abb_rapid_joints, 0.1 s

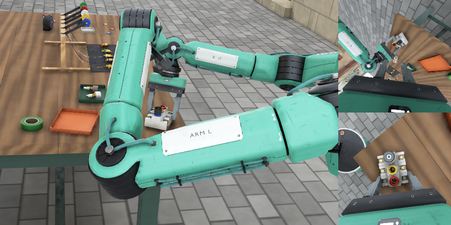R joints 65 6 -58 54 -109 93 -78, 710 3 25, -14 28 -95, 88 47 1, 70. L joints 60 39 -43 104 -102 78 -146, 651 135 222, 33 -58 -75, 39 80 -45, 40. Torso joints 590. Camera -167 980 657, 59 -68 -43, -72 -68 9
T_ROB_R: MoveAbsJ [65.5,6.1,-58.1,54.3,-108.8,92.5,-77.9], vmax, fine, tool0;
T_ROB_R: g_MoveTo 69.8;
T_ROB_L: MoveAbsJ [59.8,38.9,-43.0,103.9,-102.4,78.4,-146.5], vmax, fine, tool0;
T_ROB_L: g_MoveTo 40.3;
Set_torso [590.3];

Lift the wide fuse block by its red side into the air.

T_ROB_R: MoveAbsJ [63.8,7.7,-57.4,57.9,-109.7,90.7,-69.9], vmax, fine, tool0;
T_ROB_R: g_MoveTo 58.0;
